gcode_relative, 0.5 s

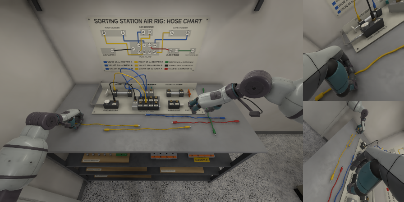R 522 -258 196, 36 -6 -93, 9 100 -3, 45, tips 21 25 153, 34 90 154, 9 90 154. L 569 471 -1, 6 -1 -100, -100 5 -6, 0, tips 24 -47 133, 28 -65 135, 9 -54 87. Base. Head 0 45. Camera 116 -1 666, 71 0 -71, 0 -100 0

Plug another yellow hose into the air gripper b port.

T2 G91 G1 X-2.9 Y-13.8 Z64.8 A-5.6 B1.5 C0.1 S0.0
T2 M100 (thumb) 0.2 -0.4 -1.0
T2 M100 (index) 0.2 1.0 -1.0
T2 M100 (middle) 0.1 -0.3 -5.0
